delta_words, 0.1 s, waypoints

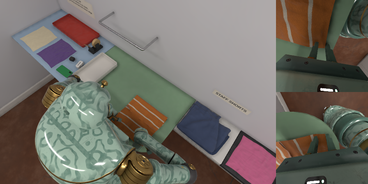R 12 1115 251, 0 100 0, -66 0 -75, 27. L -196 1116 416, 0 100 1, -65 1 -76, 25. Base. Camera 1129, 0 86 51, 100 1 0

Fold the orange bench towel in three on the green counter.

R left 1 down 3 near 1 tipleft 1 close 3 L left 1 down 2 near 1 tipnear 1 close 2 B500500500
